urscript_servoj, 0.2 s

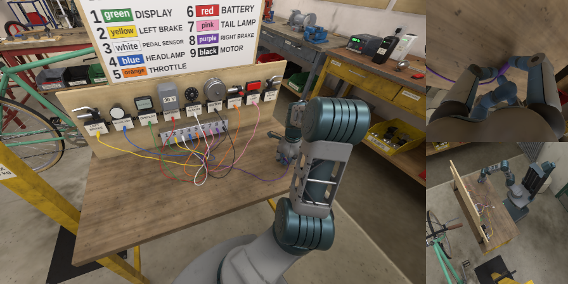R joints 83 -46 16 115 12 43 65, 336 -434 28, -3 -17 -98, -37 -91 17, 4, tips 0 -10 157, 44 0 158, 0 13 157, 23 0 98. Torso joints 494. Base. Head -27 43. Camera 14 125 671, 64 -34 -69, -46 -89 0
servoj([1.4567, -0.8014, 0.2855, 2.0084, 0.2158, 0.7523, 1.1393])
rq_move(248)
set_thumb([0.000, -0.010, 0.157])
set_index([0.044, 0.000, 0.158])
set_middle([0.000, 0.013, 0.157])
set_ring([0.023, 0.000, 0.098])
set_torso([0.494])
set_base([0.000, 0.000, 0.0000])
set_head([-0.4793, 0.7575])

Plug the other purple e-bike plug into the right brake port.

servoj([1.5081, -0.8490, 0.2237, 2.0542, 0.1777, 0.7039, 1.1621])
rq_move(254)
set_thumb([0.000, -0.008, 0.156])
set_index([0.045, 0.000, 0.157])
set_middle([0.000, 0.011, 0.156])
set_base([0.000, 0.000, -0.0001])
set_head([-0.4765, 0.7574])
